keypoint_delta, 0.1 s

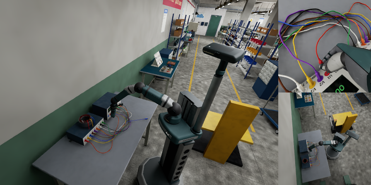R -198 1046 1225, -7 76 65, -13 64 -76, 0, tips 16 37 124, 16 59 125, 7 45 63. Base. Camera 1108, 4 51 86, 100 -8 0

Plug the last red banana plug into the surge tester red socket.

R497505502499497502499503495t501512496i502488496m500500500 B500500500
